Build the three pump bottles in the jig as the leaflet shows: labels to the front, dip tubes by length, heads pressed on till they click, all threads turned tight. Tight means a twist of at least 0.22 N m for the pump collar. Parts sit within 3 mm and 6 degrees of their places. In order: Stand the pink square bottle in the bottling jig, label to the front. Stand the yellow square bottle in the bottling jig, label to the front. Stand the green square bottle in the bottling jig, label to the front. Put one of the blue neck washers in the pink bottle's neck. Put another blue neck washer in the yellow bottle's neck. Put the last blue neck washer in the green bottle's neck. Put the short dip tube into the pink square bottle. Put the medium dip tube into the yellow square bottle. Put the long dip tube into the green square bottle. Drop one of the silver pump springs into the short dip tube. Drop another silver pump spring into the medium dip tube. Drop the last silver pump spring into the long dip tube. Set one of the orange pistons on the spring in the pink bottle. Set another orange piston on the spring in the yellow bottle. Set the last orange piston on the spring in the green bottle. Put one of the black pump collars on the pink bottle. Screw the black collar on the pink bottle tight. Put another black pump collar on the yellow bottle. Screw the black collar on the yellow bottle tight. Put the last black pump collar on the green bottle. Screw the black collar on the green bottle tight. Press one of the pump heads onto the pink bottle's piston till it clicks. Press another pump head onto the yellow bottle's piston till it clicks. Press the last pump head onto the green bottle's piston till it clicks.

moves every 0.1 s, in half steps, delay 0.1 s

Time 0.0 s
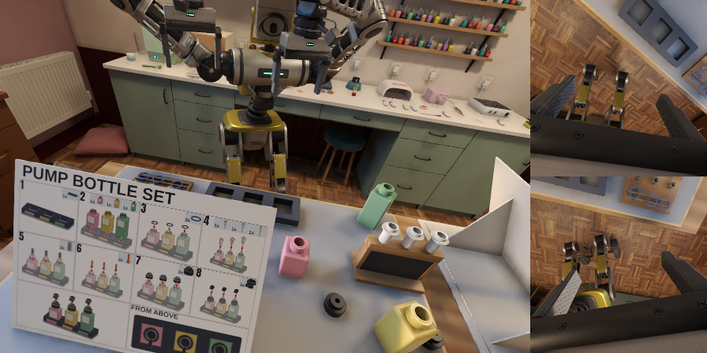C538 R460547416500600500404500471110e405513458 L528553406500600500404500471110e578510456

hold
R501494493
R500486482
R501476469
R500470460
R501474463
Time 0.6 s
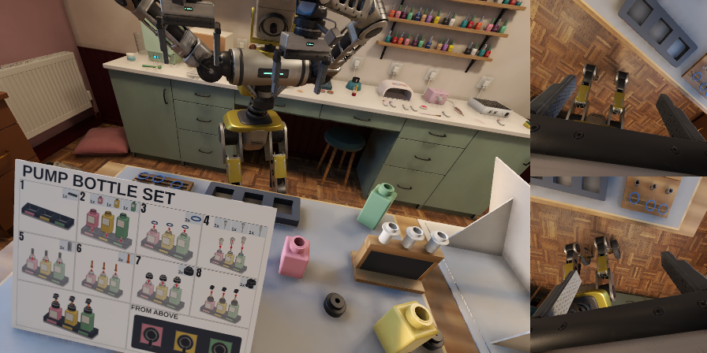C538 R460542410500600500404500471110e409510456 L528553406500600500404500471110e578510456

R500482473
R500490484
hold
hold
hold
R500494500 L500494500
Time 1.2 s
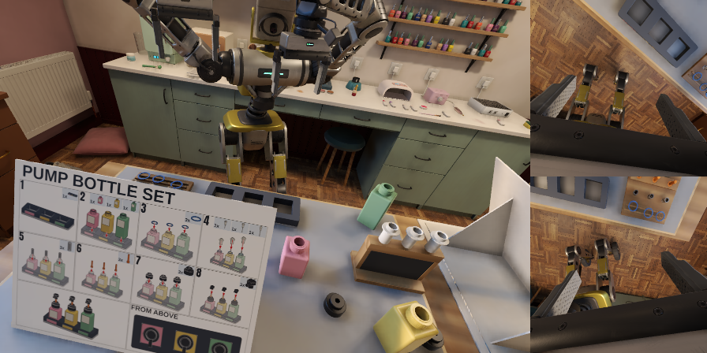C538 R460540406500600500404500471110e411508454 L528553406500600500404500471110e578510456

R500480500e502480501 L500480500e500482500
R500464500e500464500 L500464500e500464500
R500454500e500456500 L500456500e500456500
R500458500e500458500 L500458500e500458500
R500468500e497462500 L500466500e501460498
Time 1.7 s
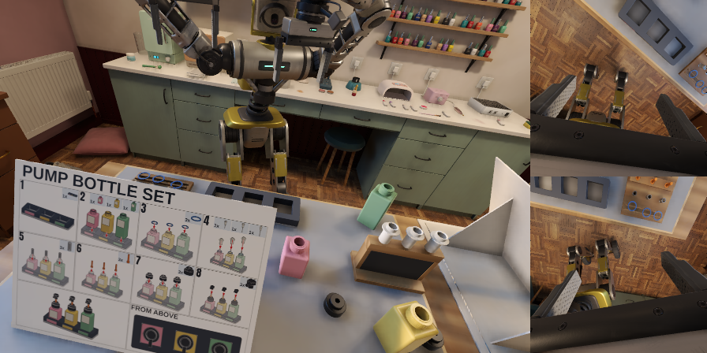C538 R460530406500600500404500471110e411499454 L528543406500600500404500471110e578502456

R500484500e497478500 L500484500e501478498
hold
hold
L500498500
hold
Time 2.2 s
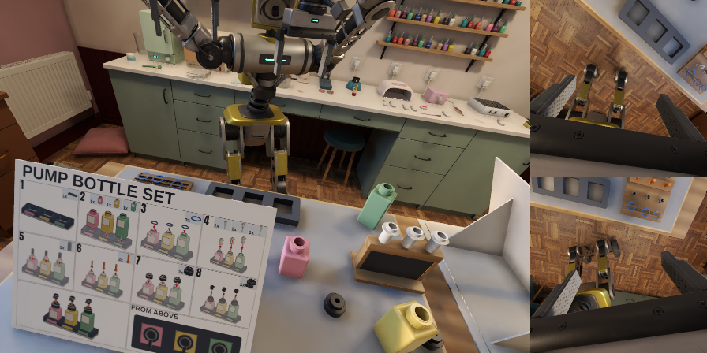C538 R460528406500600500404500471110e411497454 L528541406500600500404500471110e578499456

hold
B507500506
B521500519
B536501534
B548502545
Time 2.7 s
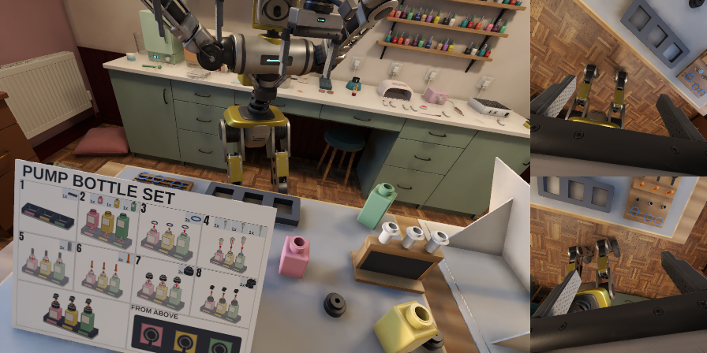C538 R465528400500600499405500468110e413497448 L533541402500600500405500468110e580499454

L505502497 B553502549
R503500500 B550502547
B541502539
B527501526
B511500510
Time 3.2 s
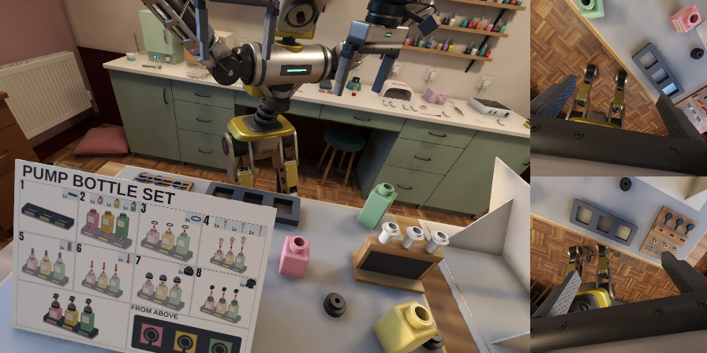C538 R495529368500600500412500452110e437496405 L561541382500600500412500452110e600499442

R493498505 L493496505 B501500496
B498500485
B499500476
L501502496 B500500467
R497500500 B500500458
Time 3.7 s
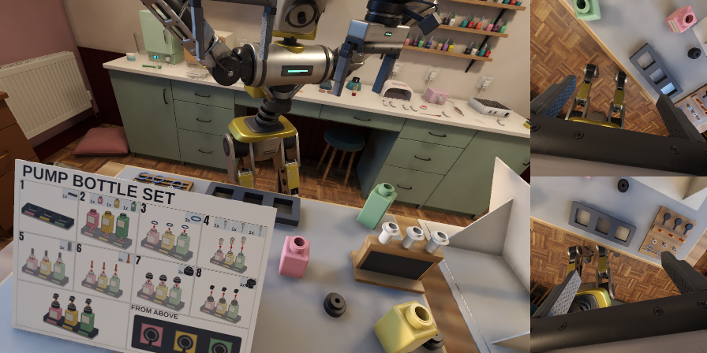C538 R487528370500600500409500458110e432497411 L554541380500600500409500458110e597499437

L497500500 B500500449
B500500442
B501500436
B501500431
B500500426
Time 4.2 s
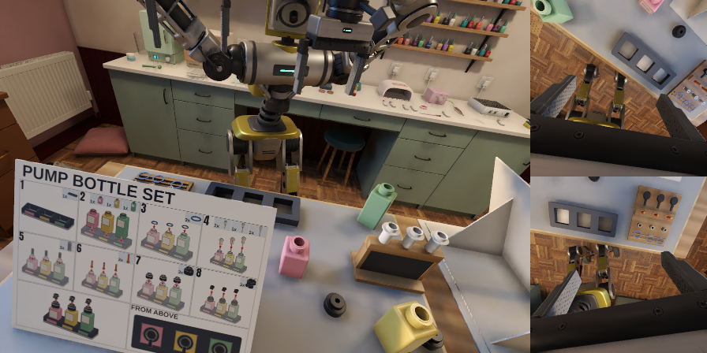C538 R464528381500600500402500479110e419497432 L532541375500600500402500479110e586499420

B500500423
L499500502 B500500421
B500500421
B500500421
B500500423
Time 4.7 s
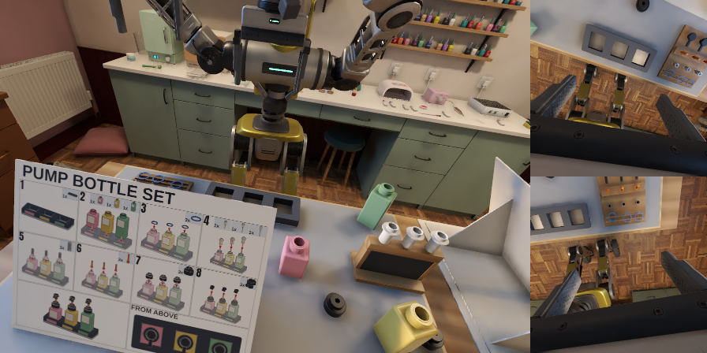C538 R439528402500600500400500510110e411497464 L501541376500600500400500509110e567499403

B500500426
B500500431
B500500436
B500500443
B500500450
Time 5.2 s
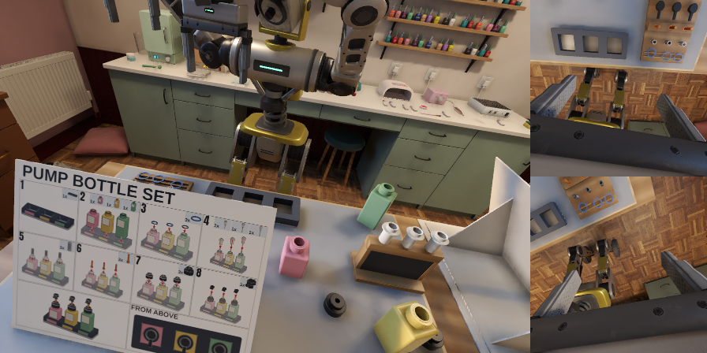C538 R423528425500600500406500535110e412497493 L476541384500600500406500535110e547499393

B500500458
B500500467
R501500498 L501500498 B500500477
B500500487
hold
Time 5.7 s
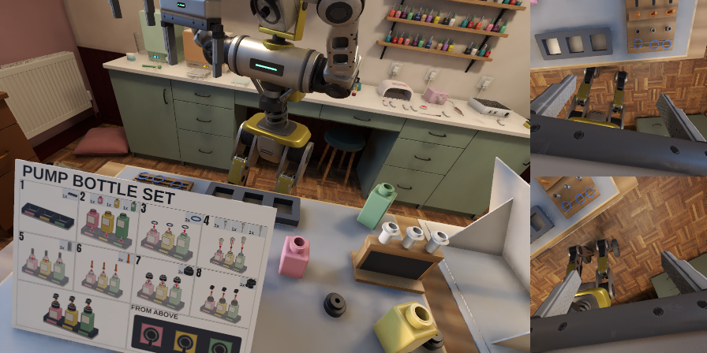C538 R418528436500600500411500545110e415497505 L466541390500600500411500545110e537499391

L501500498
hold
hold
hold
R495522506 L504504477497480503500
R488550514 L508508451495456506500
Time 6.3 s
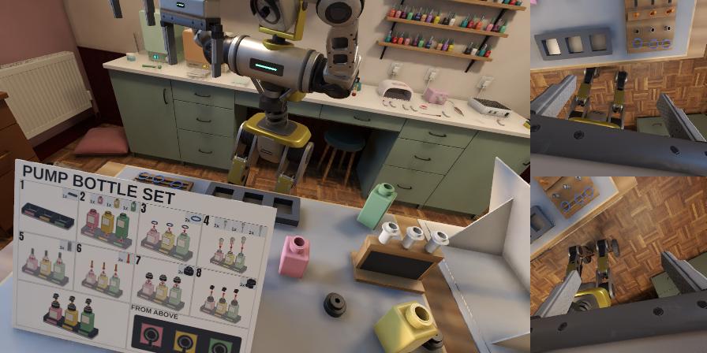C538 R418529436500600500411500545110e414498505 L467541389500600500410500543110e538499390

R480578520 L512512426494432510500
R473598527 L514514408492416515500
R472610532 L518516398494406519500e533496489
R472614532 L517516395496404520500
R474610530 L517514395497406524500
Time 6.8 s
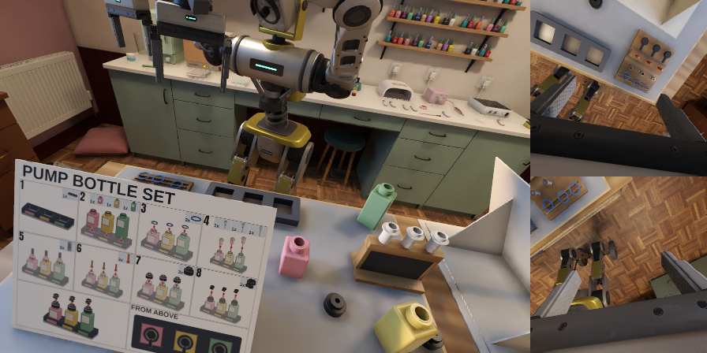C538 R411554443500600500411500545110e404516515 L471545366491599490405488472110e546499387

R475598526 L519516394499406526500
R483574520 L520516395502406528500
R488548514 L517516395503406530500e512510486
R495524506 L517516395506408532500e510522480
L517516395509410535500e510530474
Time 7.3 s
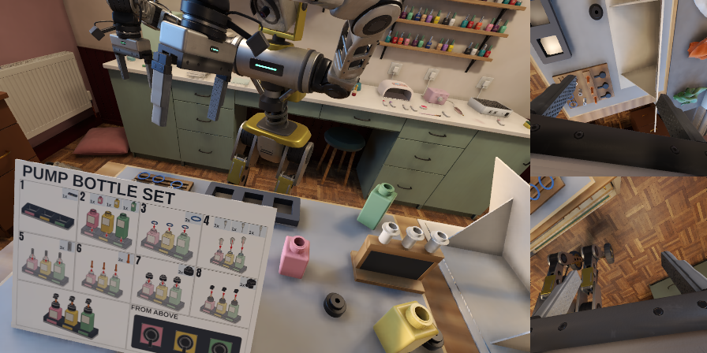C538 R406574448500600500411500545110e398536519 L476549337479595478468472410110e551503382

L520516395511410536500e508538470
L518514398512410537500e504538474
R499500502 L516514400514414539500e496540478
L515514407514424539500e491542476
L512512428510442531500e493536481
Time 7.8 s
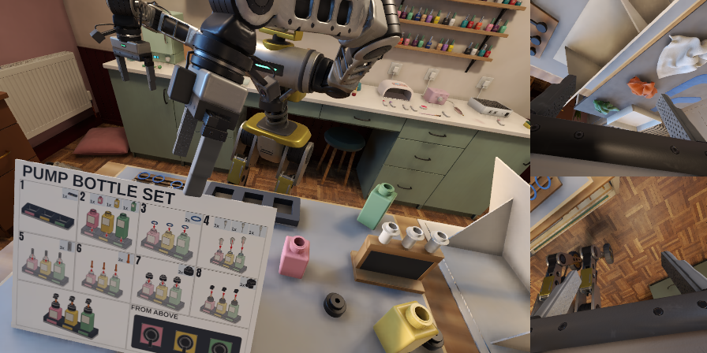C538 R406575449500600500411500545110e398536519 L481554309469589467554488416110e551514374

L508508454507462519500
L503504479502480510500
L500502494500494503500
hold
hold
